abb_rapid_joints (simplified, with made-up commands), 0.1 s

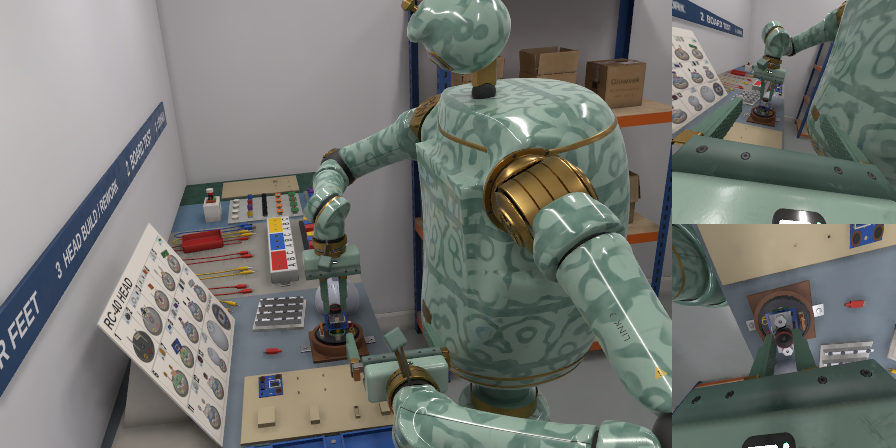R joints 59 48 -81 134 -157 114 135, 301 -169 100, 0 1 -100, 100 2 0, 24. L joints -21 60 -10 129 158 -60 93, 243 144 208, 2 -100 -1, -100 -2 0, 110. Torso joints 376. Base. Camera 380 923 718, -8 -92 -37, -99 11 -7
T_ROB_R: MoveAbsJ [59.5,48.0,-80.8,134.3,-156.6,113.6,135.1], v10, fine, tool0;
T_ROB_R: g_MoveTo 23.9;
T_ROB_L: MoveAbsJ [-21.3,60.1,-10.3,128.7,157.7,-59.8,93.3], v10, fine, tool0;
T_ROB_L: g_MoveTo 110.0;
Set_torso [376.1];
Set_base [0.0,0.0,0.0];

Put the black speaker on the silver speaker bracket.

T_ROB_R: MoveAbsJ [58.9,48.4,-80.8,134.6,-157.2,112.8,135.3], v30, fine, tool0;
T_ROB_R: g_MoveTo 21.1;
